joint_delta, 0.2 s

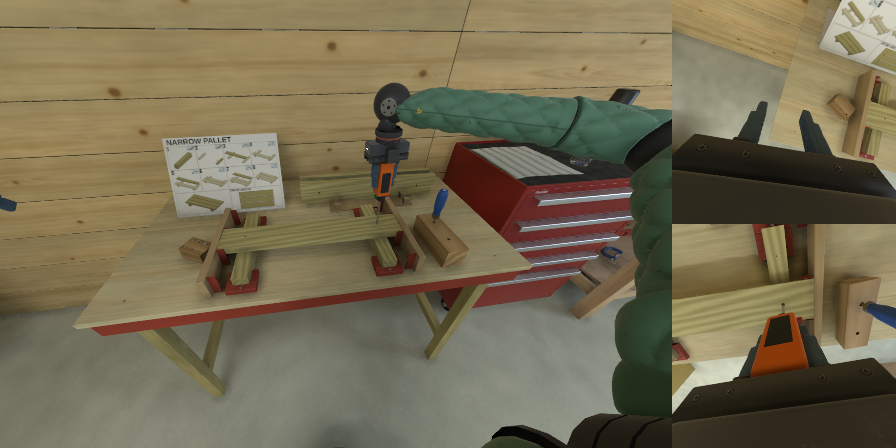R joints 104 52 -96 112 -79 93 54, 705 -240 226, -4 -2 -100, 9 -100 1, 42. L joints 100 97 -81 124 -98 78 33, 599 599 301, 54 4 -84, 8 -100 1, 46. Torso joints 602. Base. Head -9 39. Camera 142 -10 552, 76 -12 -63, -16 -99 0

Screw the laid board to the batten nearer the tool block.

R495502498502496492504490 L500500500500500501500500 B500500500
